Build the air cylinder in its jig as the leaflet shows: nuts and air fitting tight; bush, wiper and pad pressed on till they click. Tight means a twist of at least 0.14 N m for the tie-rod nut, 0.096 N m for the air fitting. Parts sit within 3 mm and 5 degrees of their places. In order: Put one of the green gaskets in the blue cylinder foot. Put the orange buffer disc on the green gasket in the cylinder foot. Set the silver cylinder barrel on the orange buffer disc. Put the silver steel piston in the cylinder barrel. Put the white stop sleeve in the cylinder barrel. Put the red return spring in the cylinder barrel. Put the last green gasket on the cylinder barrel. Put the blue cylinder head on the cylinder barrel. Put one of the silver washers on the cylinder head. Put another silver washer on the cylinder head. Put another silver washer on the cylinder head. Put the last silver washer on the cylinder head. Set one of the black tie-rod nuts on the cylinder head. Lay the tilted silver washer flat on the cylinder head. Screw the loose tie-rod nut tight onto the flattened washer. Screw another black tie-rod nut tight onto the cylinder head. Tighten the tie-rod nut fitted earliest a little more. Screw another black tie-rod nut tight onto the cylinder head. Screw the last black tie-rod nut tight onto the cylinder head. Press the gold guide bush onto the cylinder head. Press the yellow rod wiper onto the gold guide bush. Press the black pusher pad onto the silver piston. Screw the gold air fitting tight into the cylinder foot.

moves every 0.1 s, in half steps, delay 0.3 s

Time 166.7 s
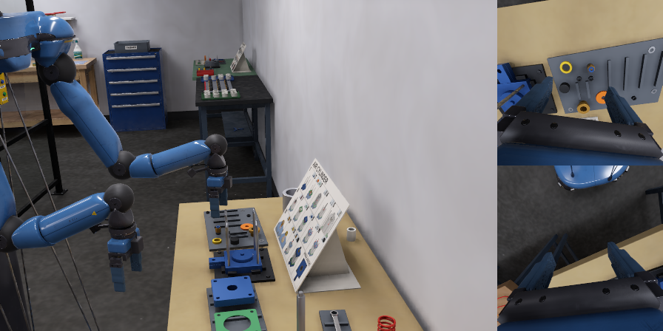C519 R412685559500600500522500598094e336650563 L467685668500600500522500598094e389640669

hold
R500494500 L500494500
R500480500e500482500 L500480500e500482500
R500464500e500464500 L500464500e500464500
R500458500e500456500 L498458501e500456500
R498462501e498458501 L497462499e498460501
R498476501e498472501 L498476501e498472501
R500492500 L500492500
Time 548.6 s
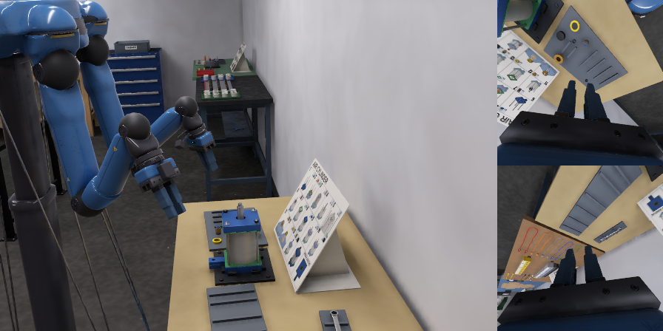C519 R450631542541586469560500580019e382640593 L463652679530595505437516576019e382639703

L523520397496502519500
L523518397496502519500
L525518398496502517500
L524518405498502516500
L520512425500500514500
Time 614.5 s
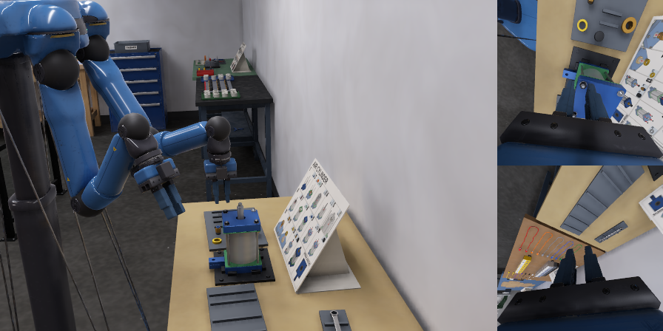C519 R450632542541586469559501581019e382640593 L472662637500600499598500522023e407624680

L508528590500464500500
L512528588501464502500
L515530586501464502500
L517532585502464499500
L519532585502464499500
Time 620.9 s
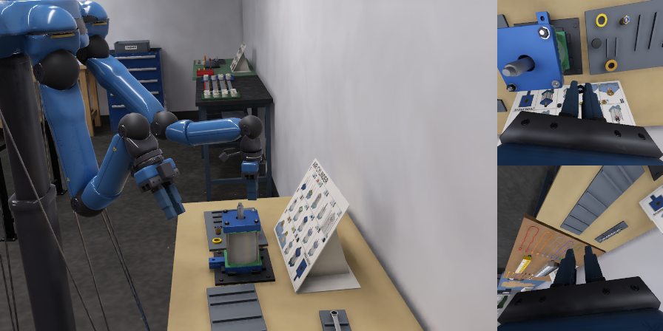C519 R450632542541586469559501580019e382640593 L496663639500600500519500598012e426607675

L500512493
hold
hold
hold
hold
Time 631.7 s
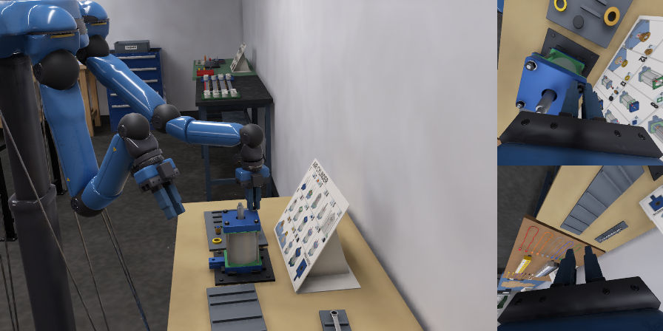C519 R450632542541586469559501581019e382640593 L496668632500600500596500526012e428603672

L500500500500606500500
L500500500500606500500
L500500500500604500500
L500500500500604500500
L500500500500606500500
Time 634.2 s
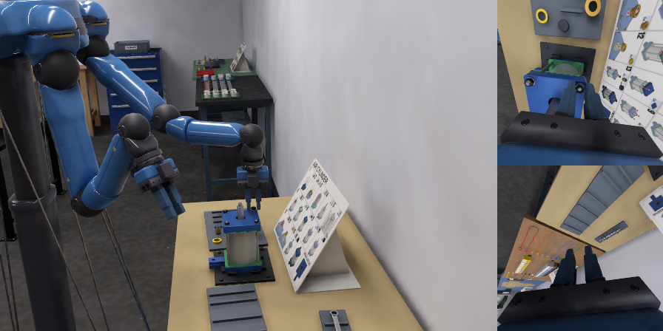C519 R450632542541586469559501581019e382640593 L496668632500600500598500522019e428603672

L500500500500396500500
L500498500500394500500
L498498501500394500500
L498500501500394500500
L500500500500394500500
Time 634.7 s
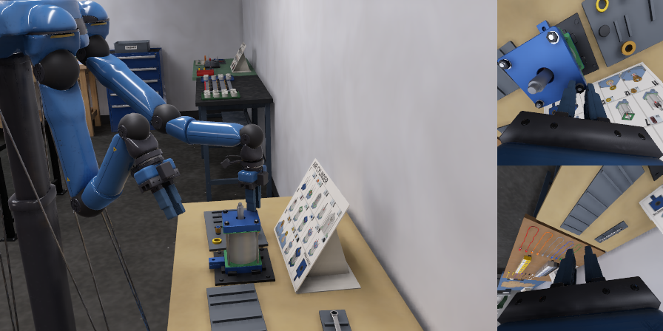C519 R450632542541586469559501581019e382640593 L496668632500600500534500594019e428603672

L500498500500396500500
L500498500500396500500
L500500500500394500500
L500500500500394500500
L498500501500396500500
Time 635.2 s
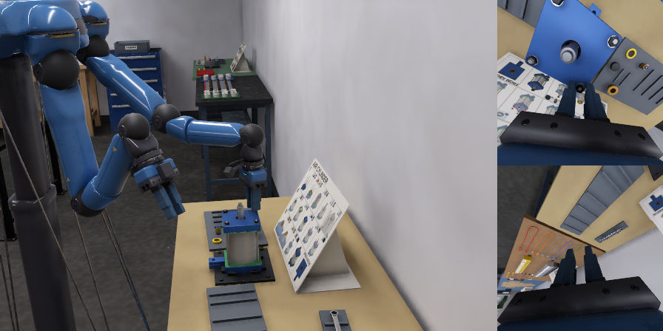C519 R450632542541586469559501581019e382640593 L496668632500600500447500585019e428603672

L500500500500396500500
L500500500500394500500
L500498500502402499500
L498500501502440499500
L499500498499478498500
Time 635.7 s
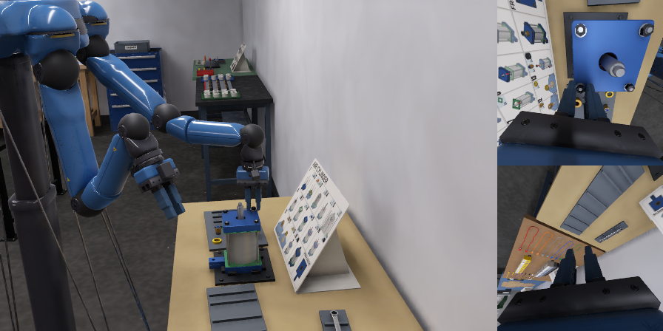C519 R450632542541586469559501581019e382640593 L496668632499600500400499500019e428603672

hold
hold
L498498501500502500489
hold
L500500500
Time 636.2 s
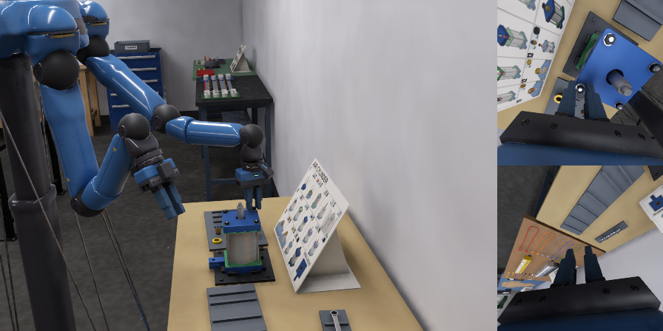C519 R450632542541586469559501581019e382640593 L496668632500600500407500463019e428603672

hold
L500500500500506500500
L500500500500544500500
L500500500500586500500
L500500500500602500500
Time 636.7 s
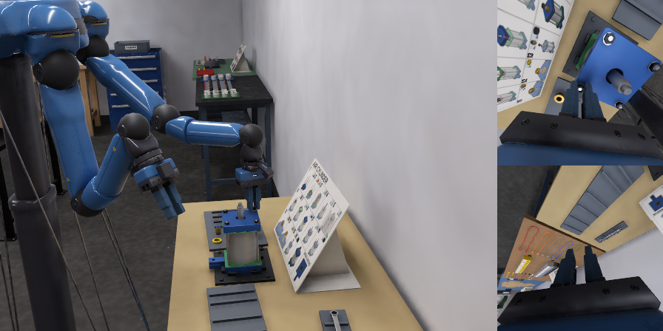C519 R450632542541586469559501581019e382640593 L496668632500600500407500464012e427603672

L500500500500604500500
L500500500500606500500
L500500500500606500500
L500500500500604500500
L500500500500604500500
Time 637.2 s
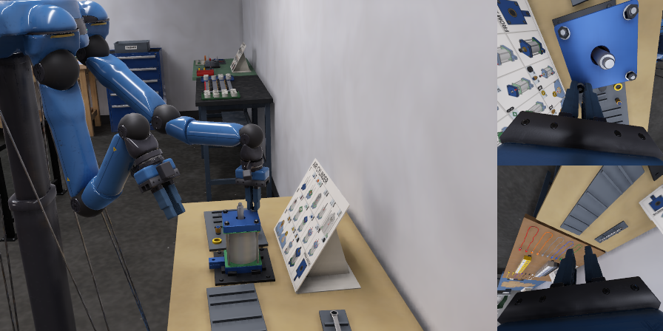C519 R450632542541586469559501581019e382640593 L496668632500600500416500554012e427603672

L500500500500606500500
L500500500500606500500
L500500500500606500500
L498500501500606500500
L498500501500604500500
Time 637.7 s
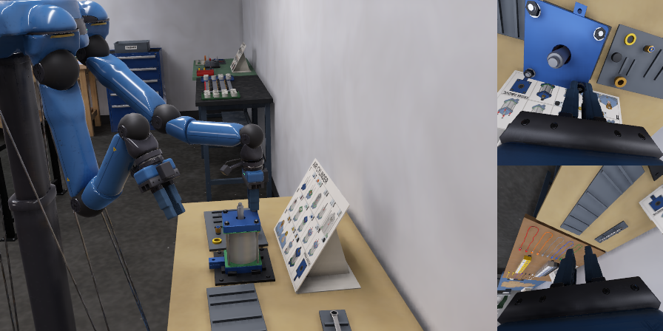C519 R450632542541586469559501581019e382640593 L496668632500600500490500599012e428603672

L498500501500604500500
L498500501500606500500
L498500501500606500500
L498500501500606500500
L500500500500606500500
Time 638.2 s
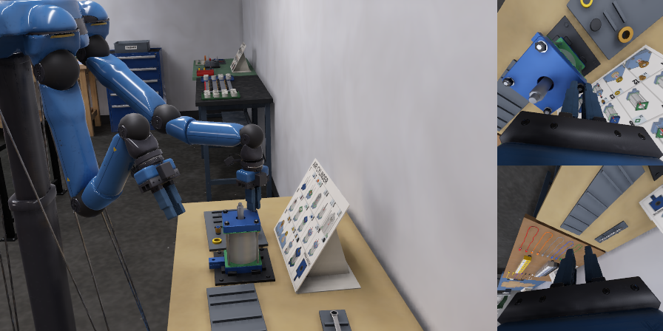C519 R450632542541586469559501581019e382640593 L496668632500600500579500562012e428603672

L501500502500606500500
L501500502500606500500
L501500502500604500500
L501500502500604500500
L501500502500606500500
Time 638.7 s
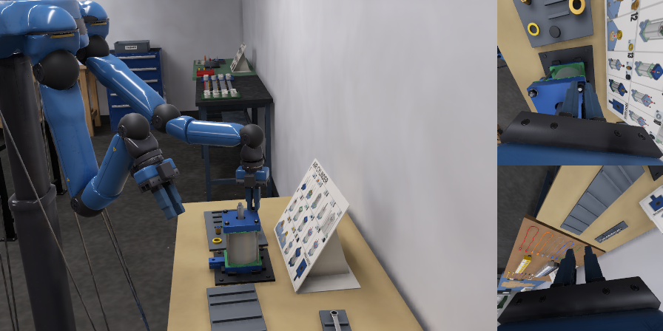C519 R450632542541586469559501581019e382640593 L496668632499600500594500466012e428603672

L501500502500606500500
L501500502500606500500
L501500502499598498515
L501500502499560498507
L500500500500520500500
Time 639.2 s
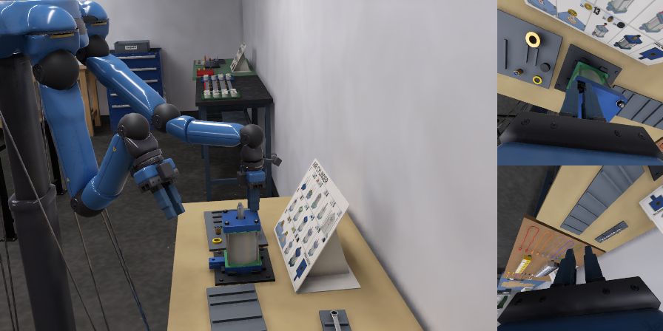C519 R450632542541586469559501581019e382640593 L496668632499600500512500401012e428603672

L500500500
hold
hold
L499500498500492500500
L500500500500456500500
